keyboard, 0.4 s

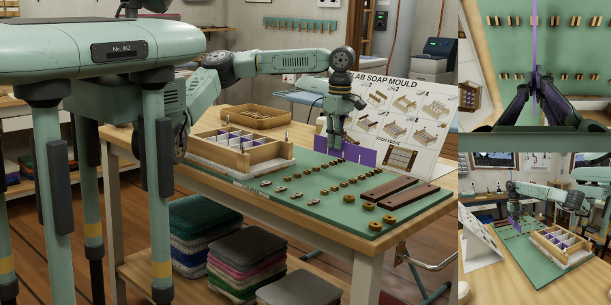R 320 411 1389, 1 100 0, -74 1 -67, 3. Base. Camera 1354, 0 31 95, 100 -1 0

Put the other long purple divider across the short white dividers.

> a71 r63 w22 x3
